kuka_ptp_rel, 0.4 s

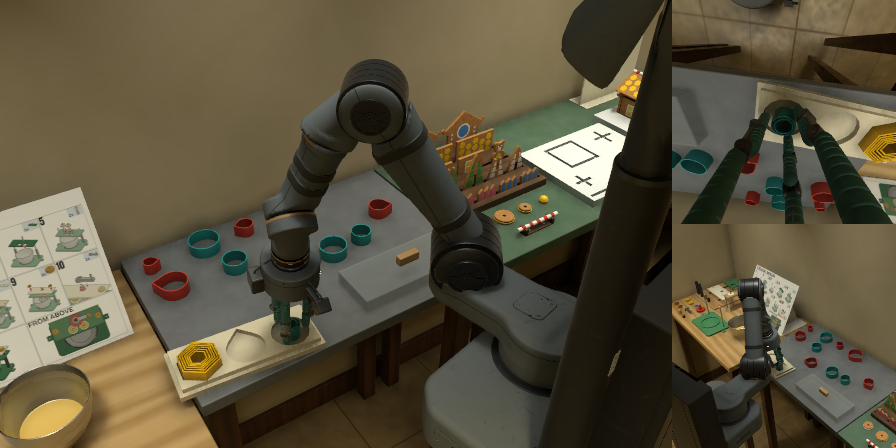R joints 0 -39 23 134 -36 23 24, 480 150 40, 19 -7 -98, -60 78 -17, 45. Torso joints 722. Base. Camera -233 677 944, 59 -53 -61, -68 -73 -2

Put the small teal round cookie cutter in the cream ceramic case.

PTP_REL {A1 -0.15, A2 0.28, A3 -1.34, A4 -0.10, A5 1.44, A6 1.41, A7 -2.42}
GRIP(46.1)
